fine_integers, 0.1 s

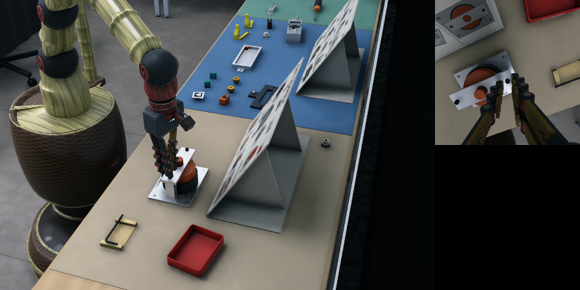R 642 -245 114, 0 0 -100, -16 -99 0, 15. Base. Camera 1272 -1043 933, -42 68 -60, 86 51 -2
64246,-24524,11403,31316,-2461,-17,1487,0,0,0

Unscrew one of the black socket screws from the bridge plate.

64227,-24477,11444,31382,-2473,-1,1487,1,1,0
